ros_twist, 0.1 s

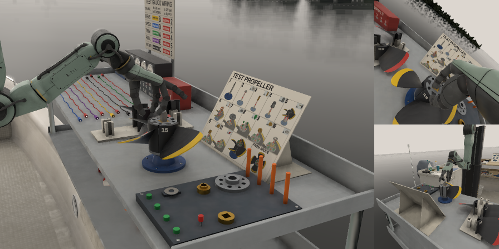R 524 -8 1078, 7 0 -100, 100 5 7, 74, tips 20 36 149, 28 75 150, 5 184 122, -17 77 146. Base. Camera 69 -1185 1466, 43 84 -33, 89 -45 1

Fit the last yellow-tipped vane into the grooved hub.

twist: {linear: {x: -0.002, y: 0.000, z: 0.126}, angular: {x: 0.00, y: 0.00, z: 0.00}}
gripper: {position: 0.074}
thumb: {thumb_x: 0.000, thumb_y: 0.000, thumb_z: 0.000}
index: {index_x: 0.000, index_y: 0.000, index_z: 0.000}
middle: {middle_x: 0.000, middle_y: 0.000, middle_z: 0.000}
ring: {ring_x: 0.000, ring_y: 0.000, ring_z: 0.000}
cmd_vel: {linear: {x: 0.000, y: 0.000}, angular: {z: 0.00}}
